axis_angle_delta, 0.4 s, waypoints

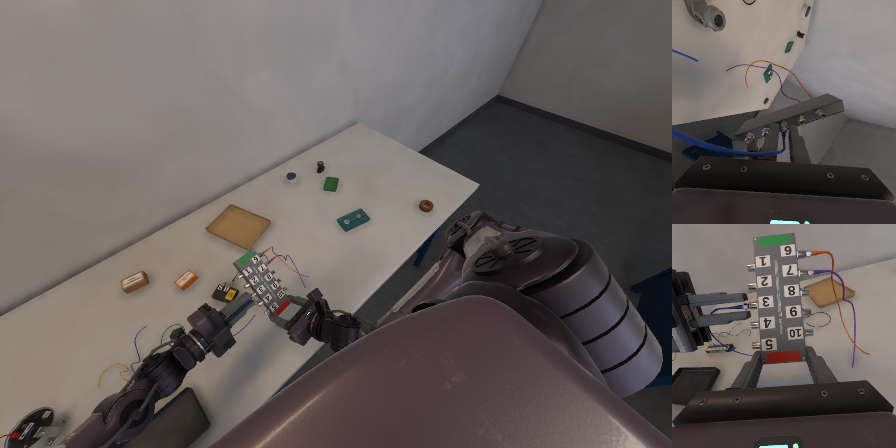R 400 -83 175, 82 36 -44, 30 -93 -21, 60. L 446 -17 233, 30 -93 -20, 45 -5 89, 14. Camera 116 -46 845, 50 -38 -78, -60 -80 0

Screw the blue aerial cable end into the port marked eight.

right position: 0.0 0.0 0.1; rotation: 0.19 -0.98 0.00 0.5; gripper: 5.0
left position: 0.0 0.0 0.1; rotation: 0.30 -0.93 -0.20 55.0
